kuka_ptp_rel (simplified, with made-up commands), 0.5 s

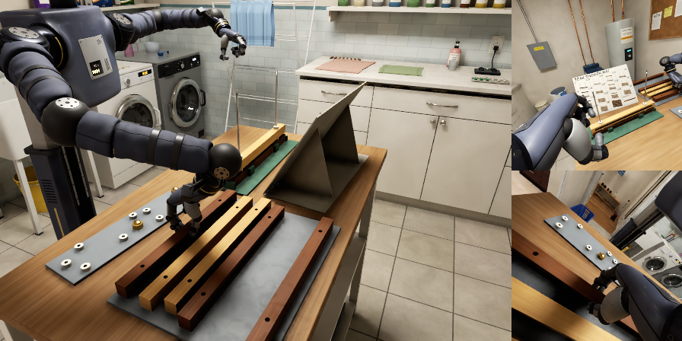R joints 68 42 -81 52 98 -109 -151, 505 -383 41, 0 0 -100, -95 31 0, 22, tips 15 30 124, 23 67 125, 5 67 125, -10 41 58, -21 38 54. L joints 55 92 -50 116 122 -41 -2, 469 299 304, 6 -52 -85, -91 33 -26, 19, tips 17 -23 106, 17 -71 107, 6 -44 74, -10 -41 66, -21 -39 59. Torso joints 755. Base. Camera 785 -1032 550, -15 88 -46, 99 17 -1

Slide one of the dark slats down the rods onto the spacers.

R: PTP_REL {A1 7.37, A2 5.03, A3 -2.32, A4 7.83, A5 9.46, A6 -1.50, A7 13.66}
R: GRIP(6.6)
L: PTP_REL {A1 0.01, A2 -0.05, A3 0.02, A4 0.02, A5 -0.10, A6 -0.02, A7 0.11}
L: GRIP(19.3)
